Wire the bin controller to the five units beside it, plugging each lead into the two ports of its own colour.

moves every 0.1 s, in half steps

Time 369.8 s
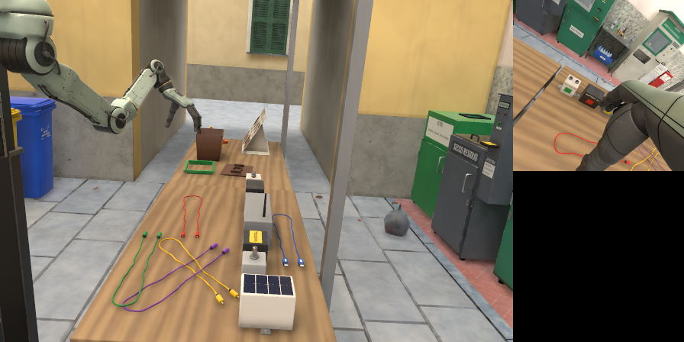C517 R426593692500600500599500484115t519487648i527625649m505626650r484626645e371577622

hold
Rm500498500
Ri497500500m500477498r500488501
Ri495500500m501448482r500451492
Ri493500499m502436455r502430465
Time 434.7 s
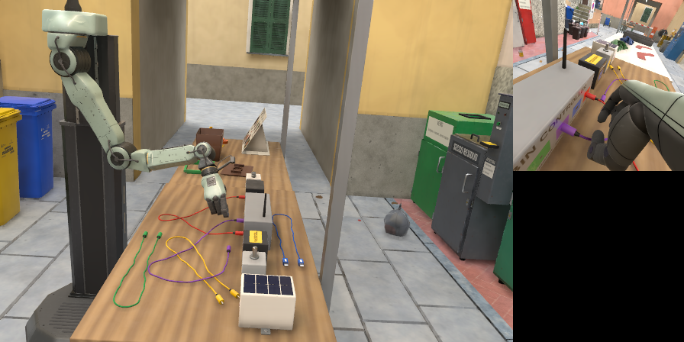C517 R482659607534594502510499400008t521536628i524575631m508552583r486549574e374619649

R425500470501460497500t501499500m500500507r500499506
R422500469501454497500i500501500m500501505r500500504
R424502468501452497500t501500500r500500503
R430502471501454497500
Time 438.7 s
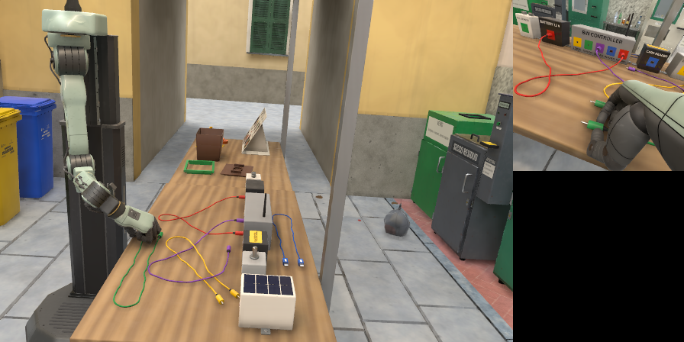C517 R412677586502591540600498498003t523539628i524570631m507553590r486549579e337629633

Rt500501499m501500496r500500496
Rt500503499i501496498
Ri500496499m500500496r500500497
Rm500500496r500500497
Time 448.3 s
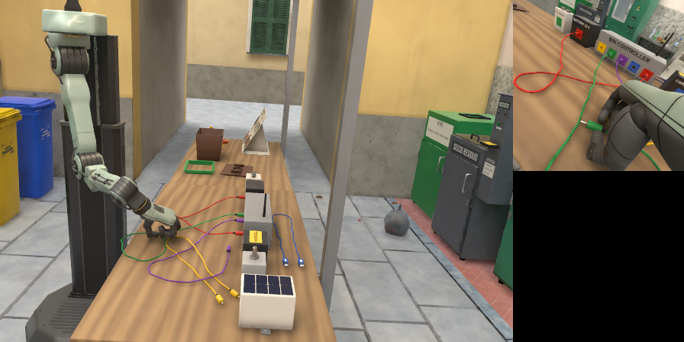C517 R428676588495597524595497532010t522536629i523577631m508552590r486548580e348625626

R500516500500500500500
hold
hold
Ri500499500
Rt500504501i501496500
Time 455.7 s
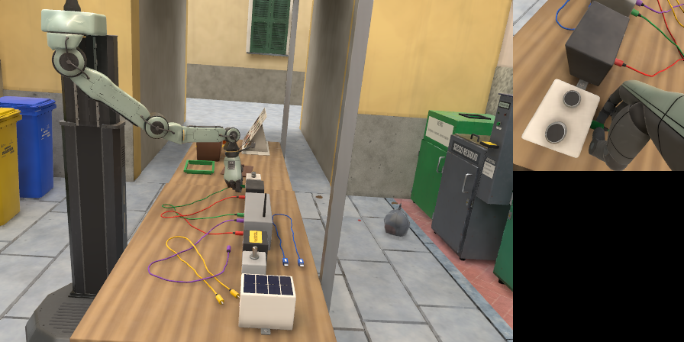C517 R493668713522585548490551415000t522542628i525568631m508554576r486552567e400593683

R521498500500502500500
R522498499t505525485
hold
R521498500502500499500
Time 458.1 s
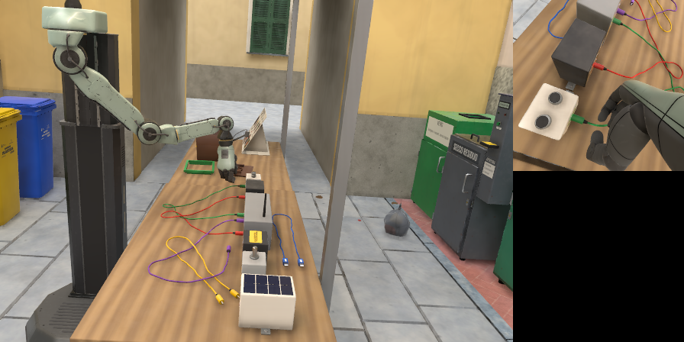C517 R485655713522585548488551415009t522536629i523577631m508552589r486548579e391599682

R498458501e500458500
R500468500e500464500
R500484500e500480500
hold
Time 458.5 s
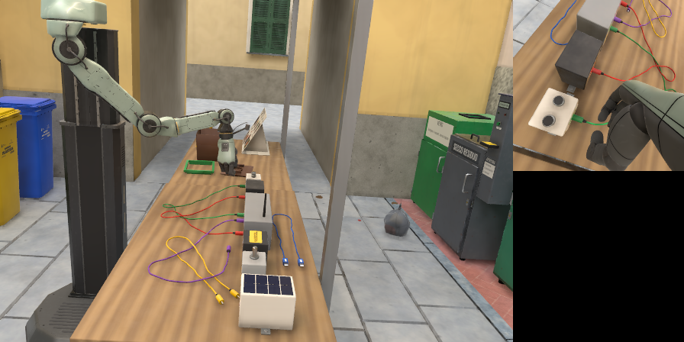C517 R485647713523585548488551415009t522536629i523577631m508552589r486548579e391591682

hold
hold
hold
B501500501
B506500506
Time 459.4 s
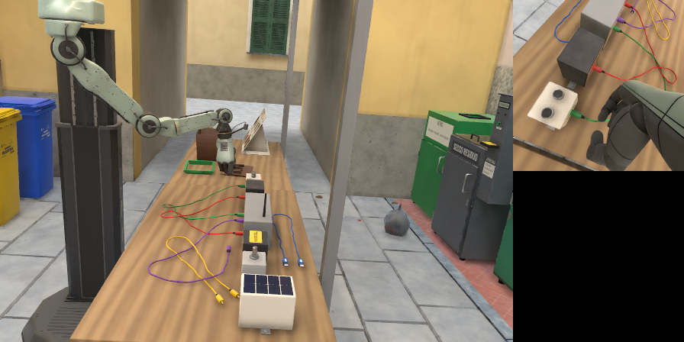C517 R483647715520585549493551414009t522536629i523577631m508552589r486548579e391591677

B543502546
B548502552
R500500500 B553503556
B556503559
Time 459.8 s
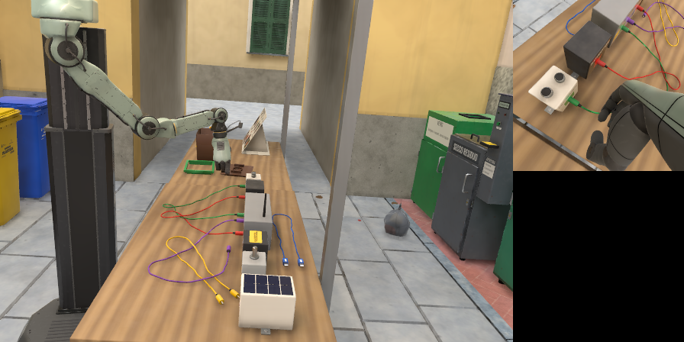C517 R475647719511585552508551414009t522536629i523577631m508552589r486548579e392591667

B559503562
B560504563
B560504564
B557503560
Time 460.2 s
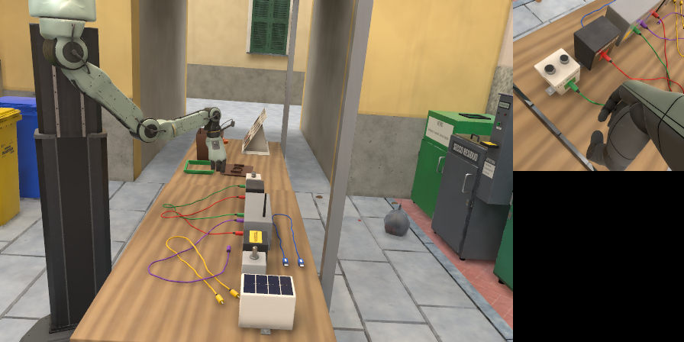C517 R467647721501585553525551418009t522536629i523577631m508552589r486548579e395591654

B555503557
B551503555
B546503550
B541502543
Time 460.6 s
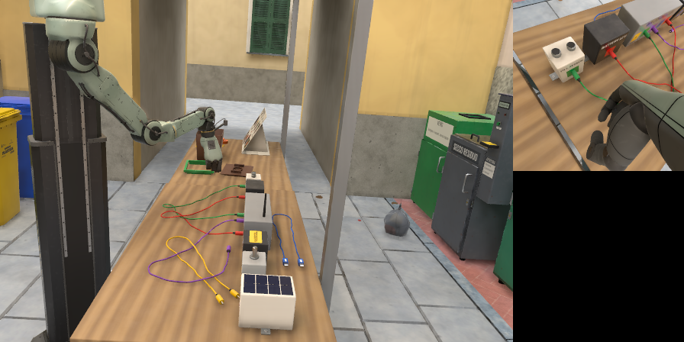C517 R459647722491585552539551423009t522536629i523577631m508552589r486548579e400591644

B535502535
R500500500 B527501528
R500500500 B519501519
B510501511
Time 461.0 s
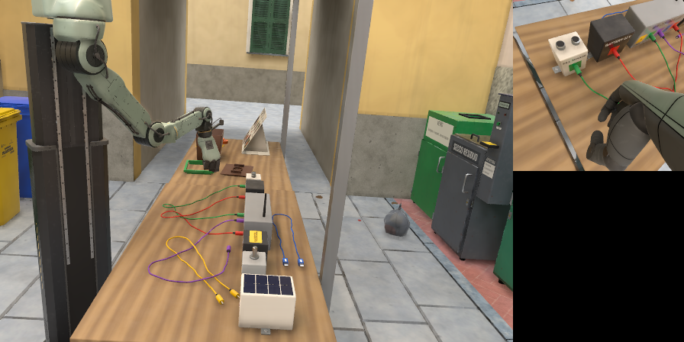C517 R456647722487585551545551427009t522536629i523577631m508552589r486548579e403592638

R498500501
hold
hold
hold
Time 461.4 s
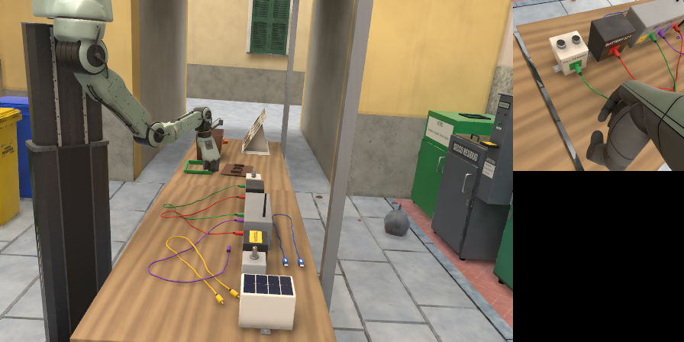C517 R455647722486585551546551427009t522536629i523577631m508552589r486548579e404592638

hold
hold
hold
R481502481499498498500 B500500500
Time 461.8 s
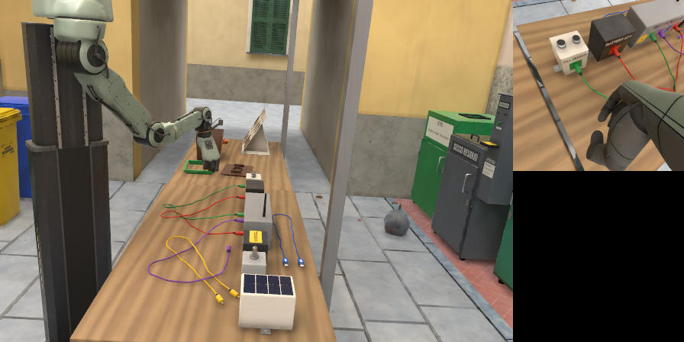C517 R455647722486585551546551427009t522536629i523577631m508552589r486548579e403592638

R463502456497494499500
R450504436496492497500
R442504422494490497500
R454506405493486495500
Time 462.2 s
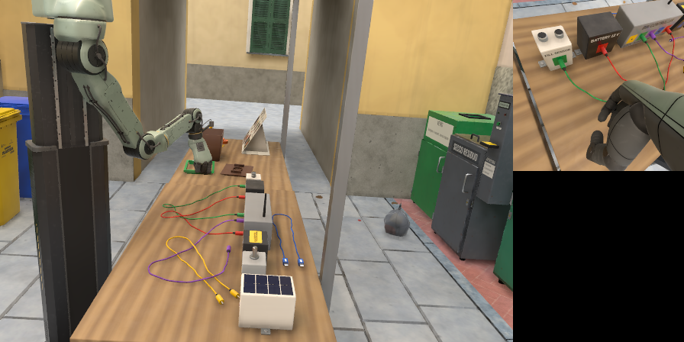C517 R445647709485587548551548429009t522536629i523577631m508552589r486548579e395603626

R476506391491484496500
R498506381491482496500
R516504378490480494500
R525504378489480492500
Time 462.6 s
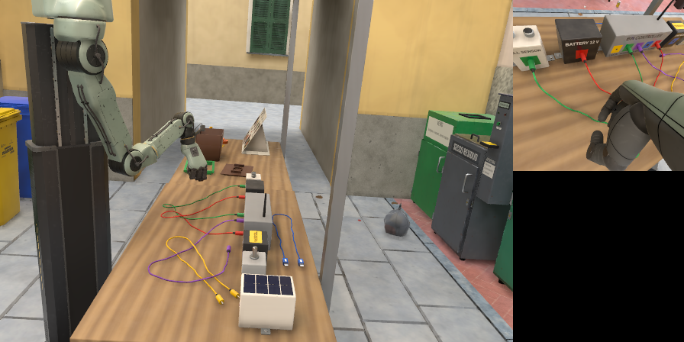C517 R443648686484589542561542433009t522536629i523577631m508552589r486548579e389614608

R526504379488478490500
R526504379488478490500
R526502379488478490500
R526502379489476488500
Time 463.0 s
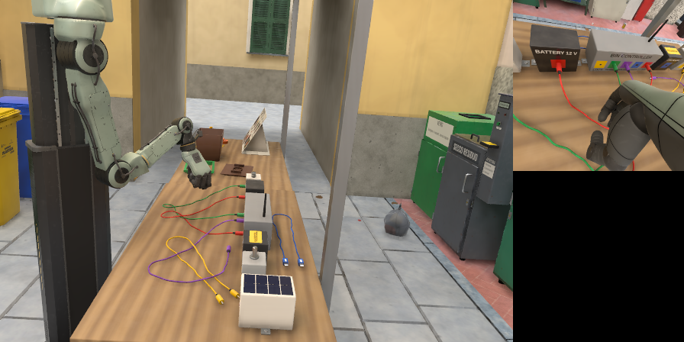C517 R448649659484593532574533441009t522536629i523577631m508552589r486548579e382619591

R528502378491476487500
R527502377491476487500
R526502379490476485500
R524504383490478485500
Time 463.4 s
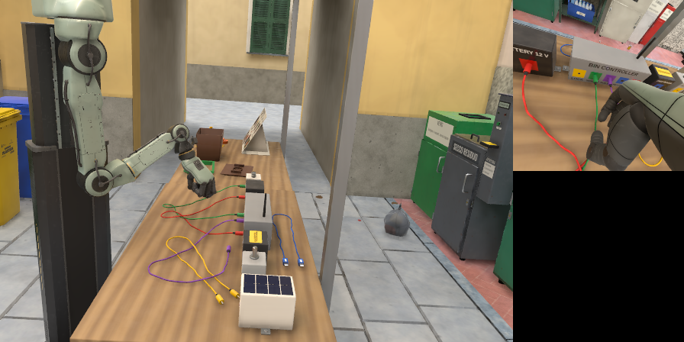C517 R455650629488597522588521457009t522536629i523577631m508552589r486548579e371621576

R524504388492480486500
R523502395493482488500
R522502402494484489500
R522504409494484489500
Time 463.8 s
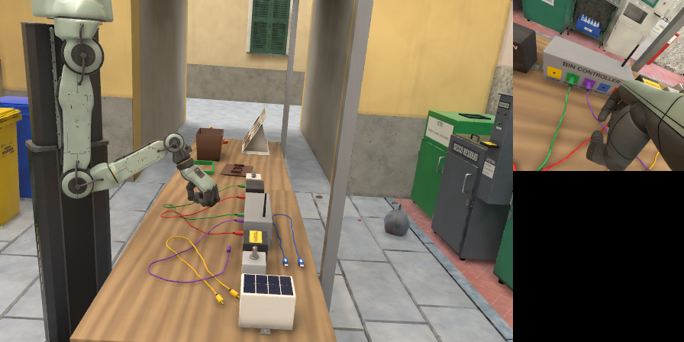C517 R460650608493598517594512468009t522536629i523577631m508552589r486548579e359621571

R529506414496484488500
R537508417496486488500
R544514417495488491500
R563520419497486490500
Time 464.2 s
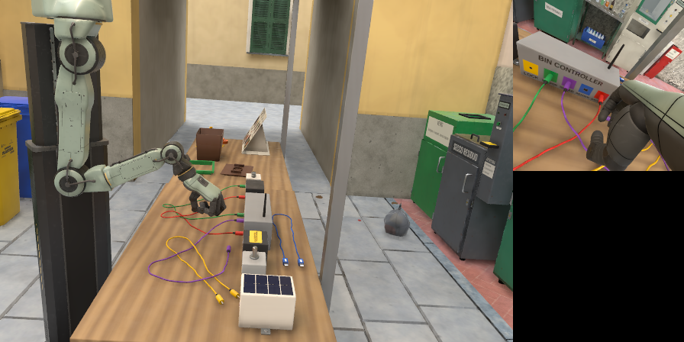C517 R469652586499599514598504481009t522536629i523577631m508552589r486548579e357621574

R582528420496486488500
R587532426497488490500
R580536437498490492500
R550542462497494495500
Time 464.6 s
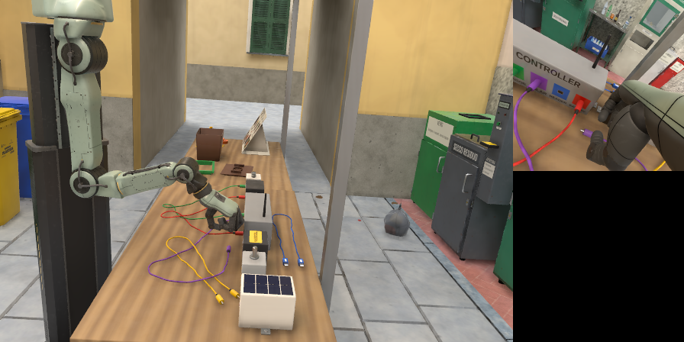C517 R487659570503599513600498491009t522536629i523577631m508552589r486548579e371621574

R519544485498498496500
R504528498
hold
R499500503499500498500
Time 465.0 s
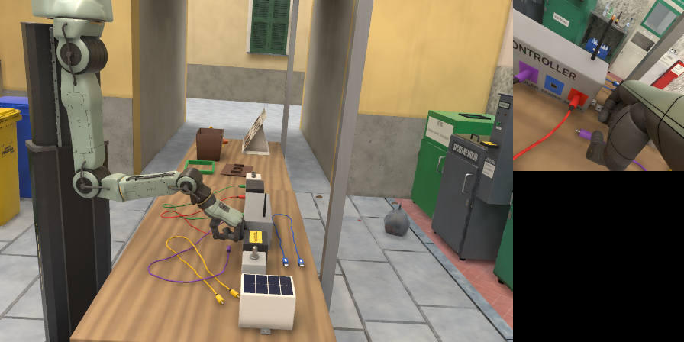C517 R489665568505599512600496492009t522536629i523577631m508552589r486548579e372621574

R500500500
hold
R500504500
R500520500500496500500
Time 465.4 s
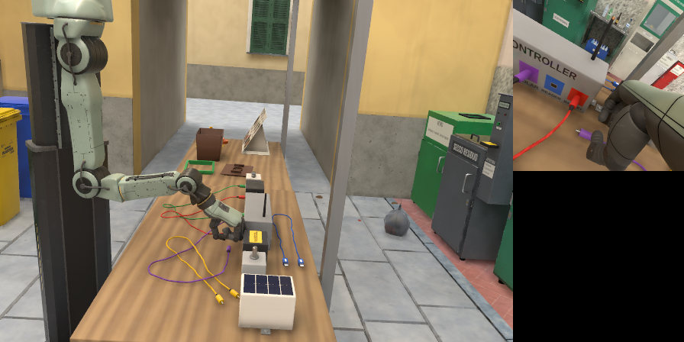C517 R489666568505599512600496492009t522536629i523577631m508552589r486548579e372621574

R502538499500494500500
R502544499500494500500
R502542499
R502532499m499501501
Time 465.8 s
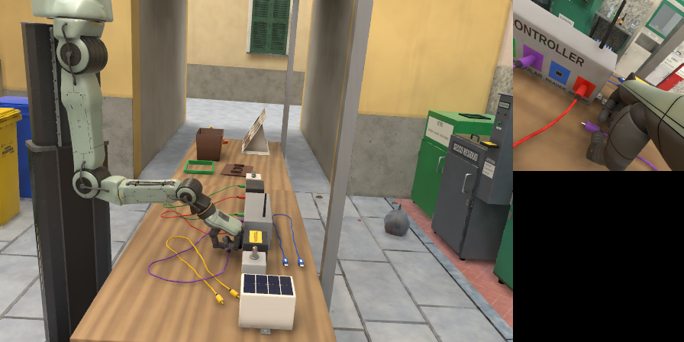C517 R489675568505599512600496496009t522536629i523577631m508552589r486548579e372621574

R500522500
R500512500m499501502
hold
Rm500501502
hold
Rt500501501i500497500m500501501
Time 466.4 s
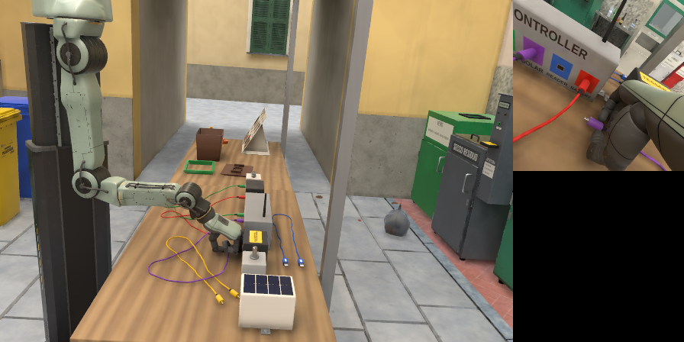C517 R489677568505599512600495496009t522536628i523577631m508552590r486548579e372621574

Rt500504501i501495500m500501500
Ri501494500
Rt500503500i501494499
Ri500494499
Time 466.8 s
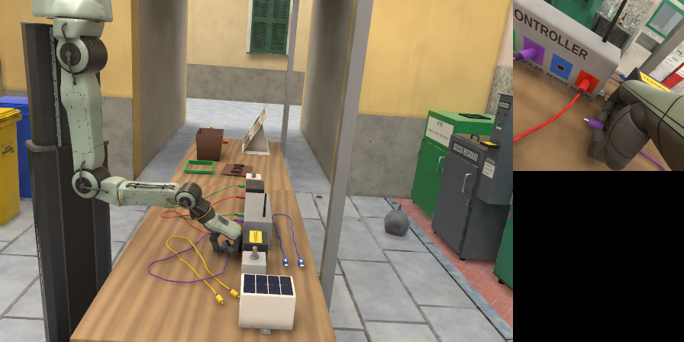C517 R489677568505599512600496496003t522540628i524571631m508552589r486548579e372621574

Rt500497500i500499499
Rt500500499i500498498m500500499r500500498
Rt501501499m500500496r500500496
Rt501503499i501497499
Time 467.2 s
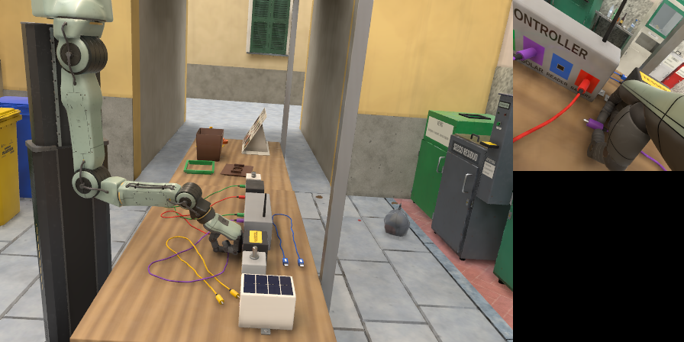C517 R489677568505599512600495496003t522539627i524569630m508552587r486549577e372621574

Rm500500496r500500497
Rm500500496r500500497
Rt500503500i500497499m500500496r500500497
Rm500500496r500501497
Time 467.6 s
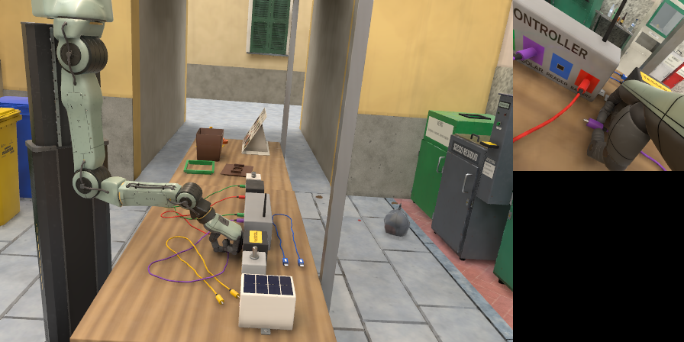C517 R489677568505599512600496496002t522539627i525569630m508552583r486549574e372621574

R498498501t500506499i500495498m500501497
R490484498t501513495i502488494m500501499r500501498
R477464499500502500500t503520490i504481489m500501499r500501498
R457448496500512500500t503521489i504480488m500501498r500501498
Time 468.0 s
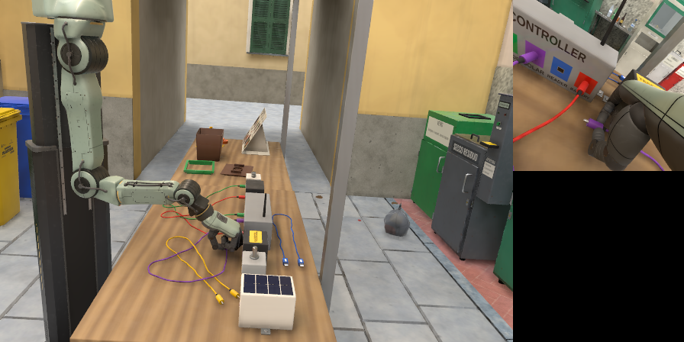C517 R487674568505599512600496495000t522541628i525568630m508553579r486550570e369621575

R448442483500524500500t503522488i504479487r500501498
R462458446500536500500m500500498r500501498
R484476411501546502500
R499490392501552502500
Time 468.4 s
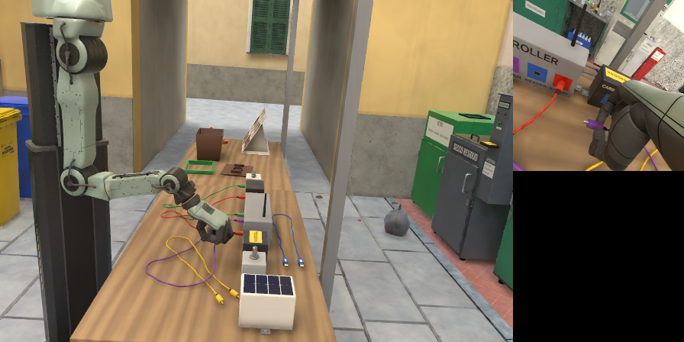C517 R479664557508599511595496470000t521542627i526567630m508554577r486551568e362621577

R507496385498558501500
R508498387498562501500
R506496392498562501500
R505496395498562501500
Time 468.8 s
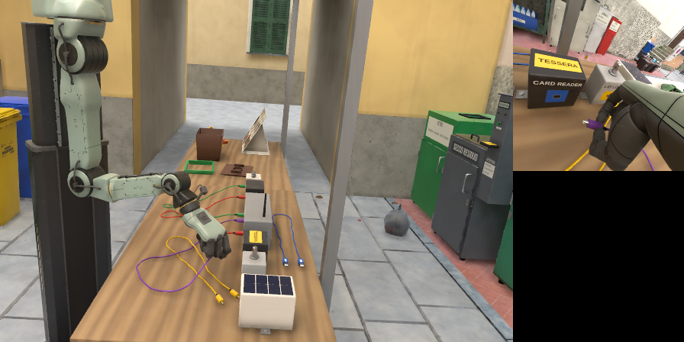C517 R480663532511599507572497431000t521542628i526568630m508554577r486551568e369621575

R509496393498562501500
R510496392496562502500
R509496389496562502500
R507496385498560501500
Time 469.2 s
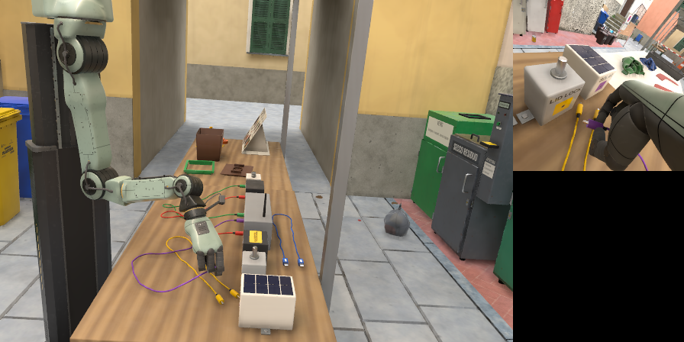C517 R482663508513599501533497406000t521542628i526568630m508554577r486551568e382620569

R508498384498556501500t505521488m500501499
R513502389498548501500
R516508403496536502500
R519522442496522502500
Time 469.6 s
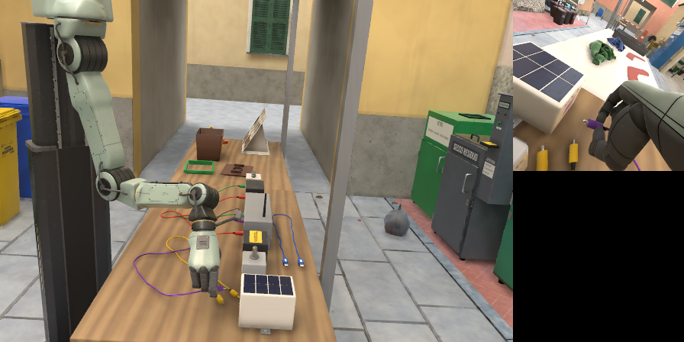C517 R484663484512599497498497400000t521542627i526568630m508555576r486551568e398616558

R521530480497510499500
R512520498
hold
hold
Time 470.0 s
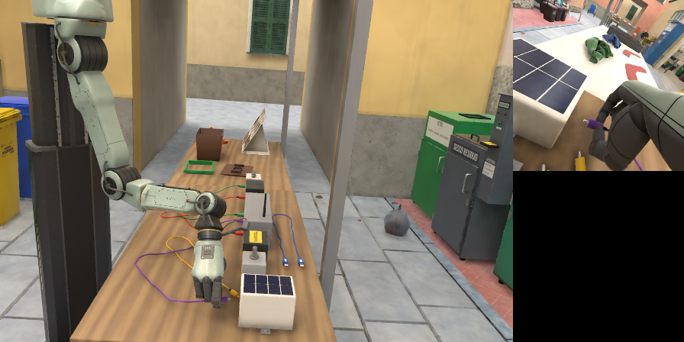C517 R487668482512599495494496400000t521542627i526568630m508555576r486551568e402614557

hold
R513502500500506500500
R524502498501512497500
R527500499501510497500
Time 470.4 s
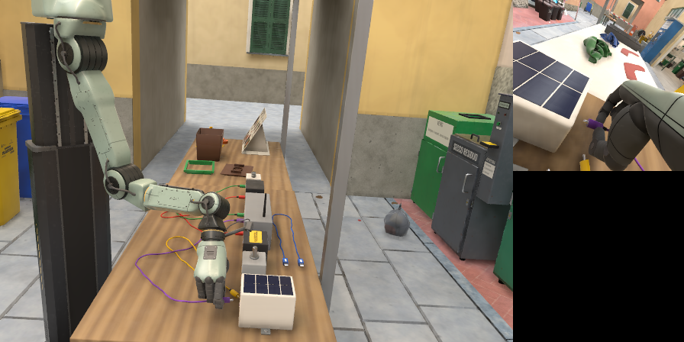C517 R490668482513599495489496401000t521542627i526568630m508555576r486551568e405613556

R523500501500506500500
R516500500500504500500t506521488
R509500500
R507500501
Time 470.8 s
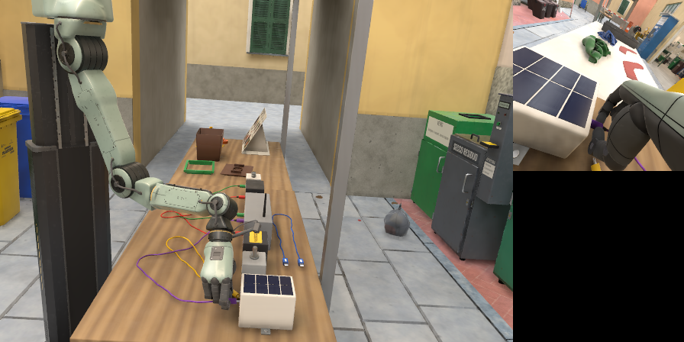C517 R493668482513599495486496401000t523542627i526568630m508555576r486551568e409611554

R509498500
hold
R506498499
hold
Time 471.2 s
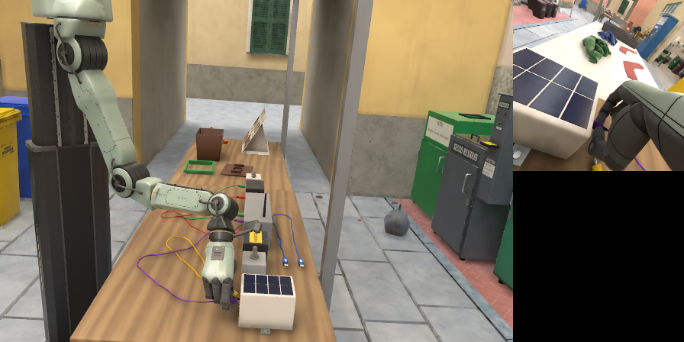C517 R494668482513599495486496401000t522542627i526568630m508555576r486551568e410611554

hold
R512498501t505524487i504477485
R516498500500502500500t505525486i504476484
R519498501500504500500t506525486
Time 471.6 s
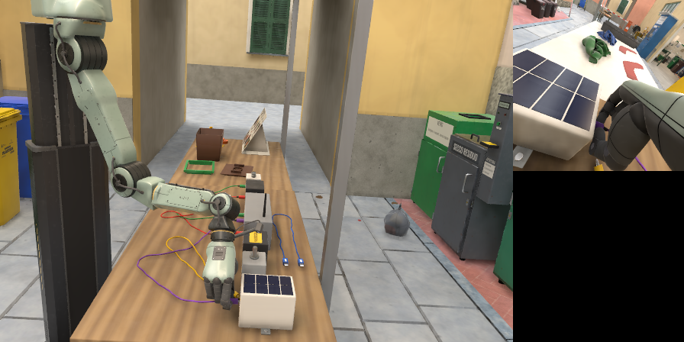C517 R495668482513599494484497401000t521542627i525568630m508555576r486551568e411610554

R522500502i505476484
R524498503499502498500
R523498501500504500500
Rt506524486i506475483
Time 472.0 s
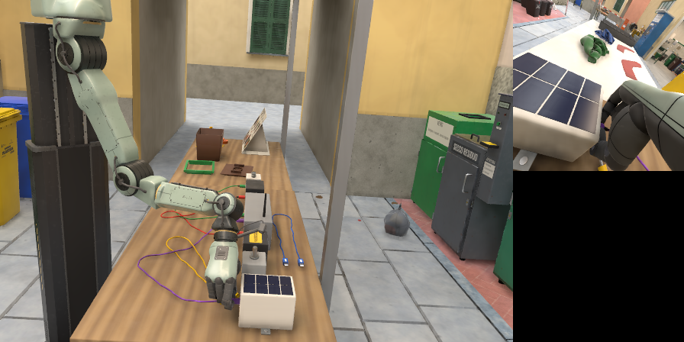C517 R496668482513599494481497402000t520542627i525568630m508555576r486551568e413609553

R521500500
hold
R519500501
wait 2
R507500501t504513494i503486493
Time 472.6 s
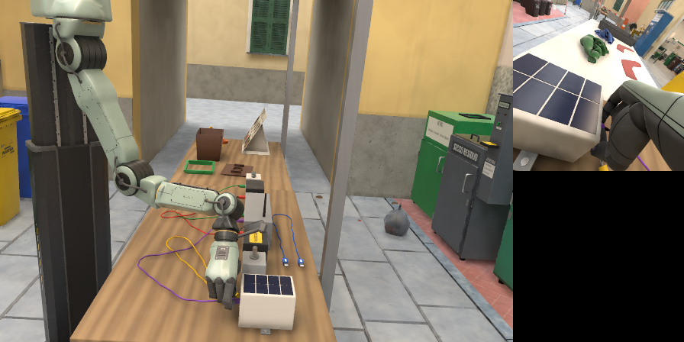C517 R496668482513599494481497402000t519543627i525568630m508555576r486551568e413609553

R497498499500500500500t501500500i500499500
R496492500t499500500i499500500
R495482503t499499499i498500499
R486464512500498500500i499500499
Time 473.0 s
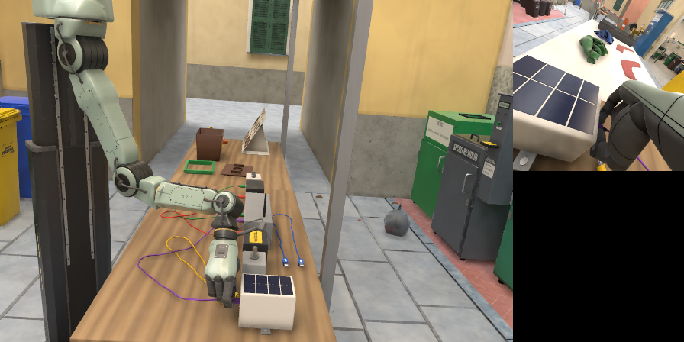C517 R496666482513599494481497402002t519541628i525569631m508555576r486551568e412610554

R478456527501494497500t500499499
R482474551499490494500t501495501i499506500m500499504r500499503
R492496570498488492500t502491503i499510500m500498508r500498507
R497508579498488492500t503489503i499512500m500498509r500497508
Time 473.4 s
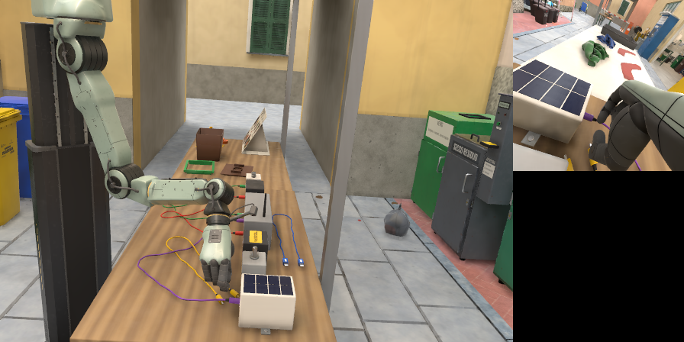C517 R492660490517598494486497401006t519538627i524572631m508554578r486551570e403614560

R499512575501488493500t502490501i499510500m500499508r500499507
R498522551502492495500t501495500m500500506r500500505
R499532523r500500503
R499524507
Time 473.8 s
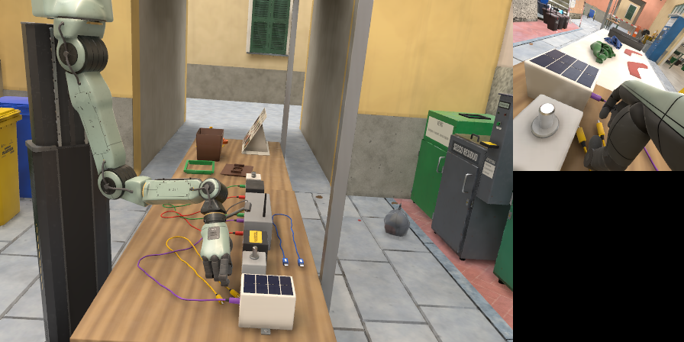C517 R492665504522597495493497400022t522527629i523584631m508552589r486549579e396617565

Rm500500501
hold
hold
R500500500
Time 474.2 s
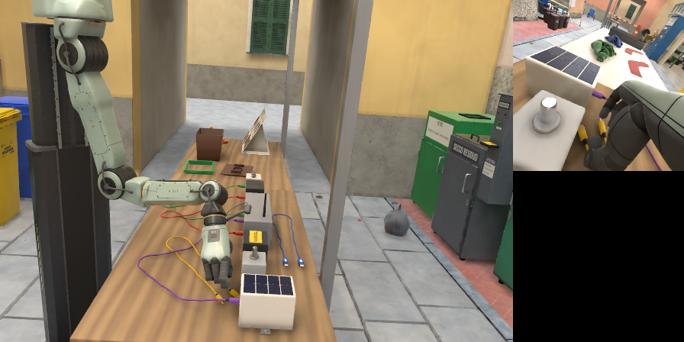C517 R492666504522597496493497400022t522527629i523584631m508552589r486548579e396617565

hold
R506510499
R520524499
R527534499
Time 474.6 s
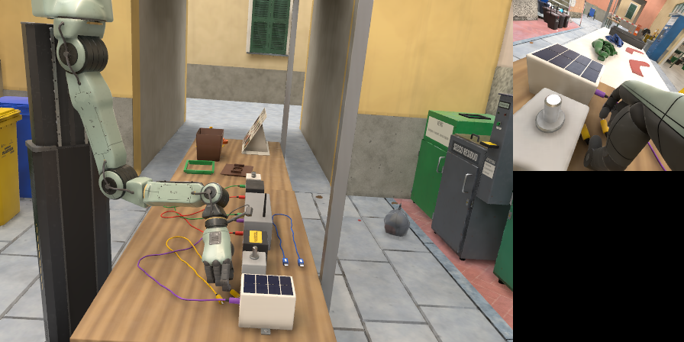C517 R494668504522597496493497400022t522527629i523585631m508552589r486548579e398617565

R522540499
R512540498
R504530500
R500518500499500498500
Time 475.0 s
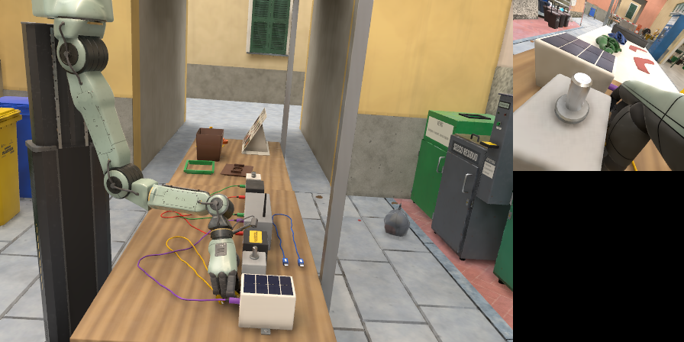C517 R498676504522597496493497400022t522527629i523584631m508552590r486548579e401615564

hold
Rt501501500
R500506500
hold
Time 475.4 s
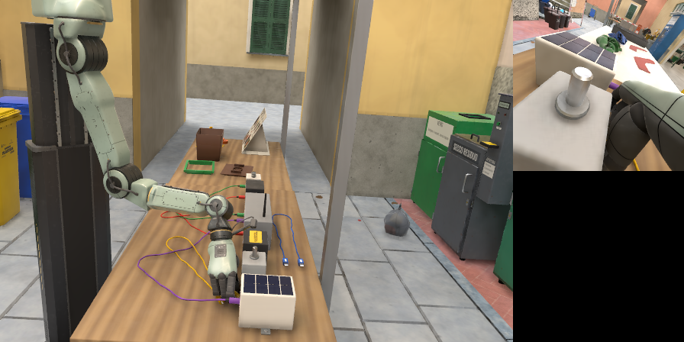C517 R498677504523597495493497400021t522528628i523584631m508552590r486548579e401615564

Rt500503501i500496500
Rt500504501i500495500
Ri500495500
Rt500503500i501495500
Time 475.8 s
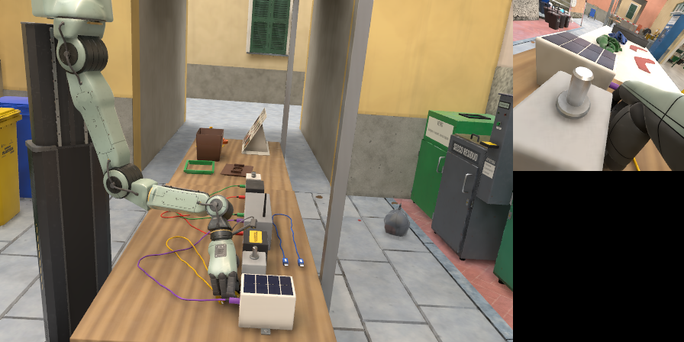C517 R498677504523597496493497400015t522531629i523579631m508552589r486548579e401615564

Ri501495500
Rt500503500i501495500
Rt500499500i500499499
Rt500501500i500498499m500500498r500500499
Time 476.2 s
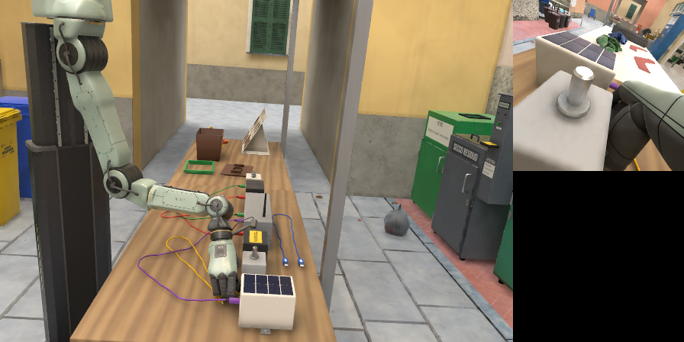C517 R498677504523597495493497400012t522533628i524575631m508552589r486548579e401615564

Ri500498498m500500496r500500496
Rt500503500i500496499
Rt500503500m500500496r500500496
Rm500500496r500500497
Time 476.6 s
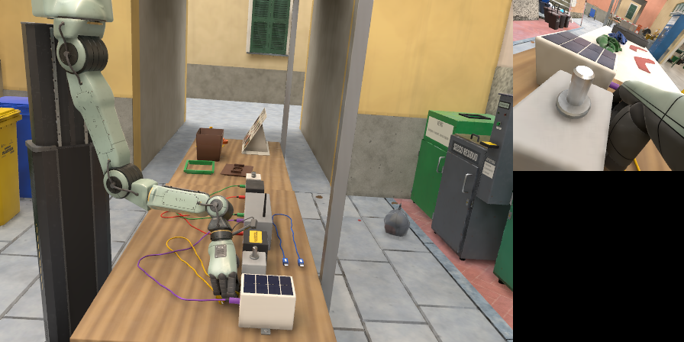C517 R498677504523597495493497400008t523535628i524572630m508552584r487549574e401615564

Rt500502500i500497500m500500496r500500497
Rt500502500m500500496r500501497
Rt500502500i501497499m500500496r500501497
Rt500503500i501497499m500501497
